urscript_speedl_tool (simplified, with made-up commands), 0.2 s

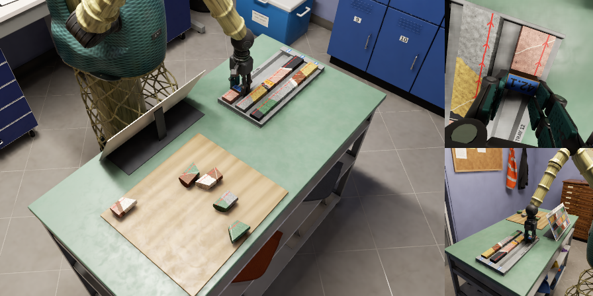R 71 1163 1294, 0 100 0, -76 0 65, 43. Base. Camera 1210, 0 77 64, 100 0 0

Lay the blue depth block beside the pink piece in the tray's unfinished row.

speedl(in_tool([0.026, -0.001, 0.025, 0.00, 0.00, -0.02]), a=5)
rq_move(174)
set_base([0.000, 0.000, 0.00])
